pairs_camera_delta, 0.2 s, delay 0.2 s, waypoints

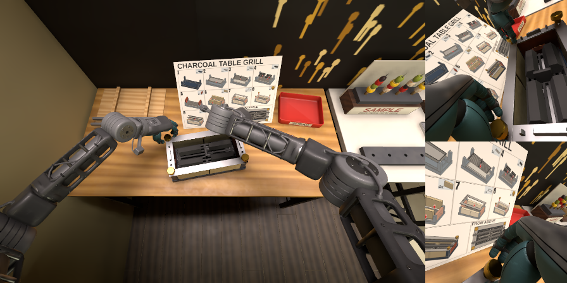R 95 -63 790, 3 39 92, 76 -61 23, 36, tips 15 21 124, 24 73 126, 6 72 125, -10 41 66. L -176 -17 769, 2 39 92, -77 59 -23, 36, tips 16 -21 125, 23 -72 126, 6 -72 125, -10 -40 66. Base. Head 1 66. Camera 825, 0 -40 -91

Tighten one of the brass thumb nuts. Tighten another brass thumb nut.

R: position x=+0 y=+0 z=+0 rotation rx=-0.3 ry=-0.4 rz=-0.6 grip=+1 thumb thumb_x=+0 thumb_y=-1 thumb_z=+0 index index_x=+0 index_y=+0 index_z=+0 middle middle_x=+0 middle_y=+1 middle_z=-1 ring ring_x=+0 ring_y=+0 ring_z=+0 | L: position x=-1 y=+0 z=+0 grip=-8 thumb thumb_x=-1 thumb_y=-6 thumb_z=+0 index index_x=+0 index_y=+6 index_z=+0 middle middle_x=+0 middle_y=+5 middle_z=+0 ring ring_x=+0 ring_y=+0 ring_z=-2 | base forward=+0 left=+0 turn_left=+0.0 | head pan=+0.1 tilt=+0.0
